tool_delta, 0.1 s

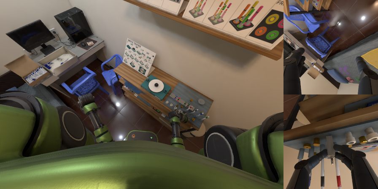R 427 919 235, 53 72 45, -64 0 77, 12, tips 0 -14 144, 12 15 146, -12 15 147. L -435 766 270, -35 82 45, -13 44 -89, 126, tips 0 75 145, 12 -74 147, -12 -74 147. Base. Camera 981, 0 90 44, 100 0 0

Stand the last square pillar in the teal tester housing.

R476512478500500500488t500519491i500482493m500483493 L500500500500500500500i500500500m500500500 B500500500
